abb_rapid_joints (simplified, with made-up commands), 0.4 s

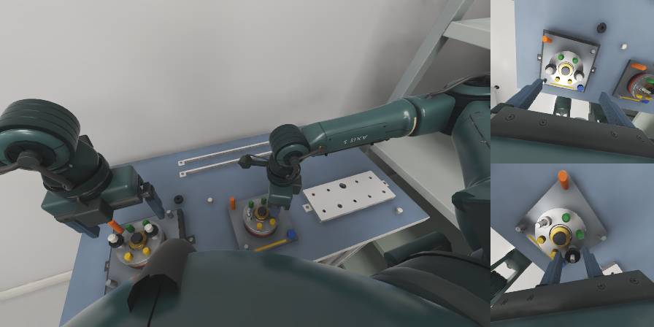R joints 86 53 -105 130 -104 78 -165, 327 -182 85, 0 0 -100, 89 -45 0, 37. L joints 92 45 -88 130 -87 91 -95, 330 134 189, 0 -1 -100, -1 -100 1, 107. Torso joints 467. Base. Camera 104 -25 533, 64 -21 -74, -32 -95 0
T_ROB_R: MoveAbsJ [85.7,52.9,-104.9,129.8,-103.8,77.7,-164.7], v10, fine, tool0;
T_ROB_R: g_MoveTo 37.3;
T_ROB_L: MoveAbsJ [91.7,44.6,-88.4,129.7,-87.4,91.1,-95.1], v10, fine, tool0;
T_ROB_L: g_MoveTo 107.0;
Set_torso [466.7];
Set_base [0.0,0.0,0.0];

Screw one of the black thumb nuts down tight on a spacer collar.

T_ROB_R: MoveAbsJ [85.8,52.8,-104.9,129.7,-103.7,77.6,-165.7], v10, fine, tool0;
T_ROB_R: g_MoveTo 0.3;
Set_base [-0.1,-0.1,0.0];
